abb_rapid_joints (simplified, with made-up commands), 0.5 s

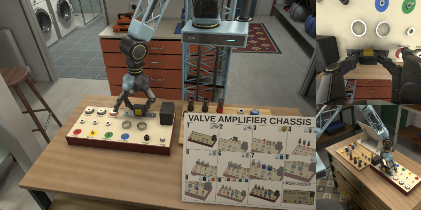R joints -2 42 -23 109 24 33 45, 666 -201 108, 0 -3 -100, 16 -99 3, 43, tips 0 -34 175, 30 99 175, 0 32 177, -30 99 175. Torso joints 558. Base. Camera 1363 160 708, -74 -29 -61, -33 94 -5
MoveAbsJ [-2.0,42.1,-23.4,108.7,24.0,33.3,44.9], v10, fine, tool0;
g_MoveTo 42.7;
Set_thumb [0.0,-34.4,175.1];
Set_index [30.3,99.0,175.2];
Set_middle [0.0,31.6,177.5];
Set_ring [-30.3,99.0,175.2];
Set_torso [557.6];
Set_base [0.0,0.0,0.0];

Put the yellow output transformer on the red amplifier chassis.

MoveAbsJ [-1.9,42.2,-23.3,108.6,24.1,33.1,44.9], v10, fine, tool0;
g_MoveTo 45.3;
Set_thumb [0.0,-35.5,175.1];
Set_index [30.3,98.9,175.2];
Set_middle [0.0,32.8,177.5];
Set_ring [-30.3,98.9,175.2];
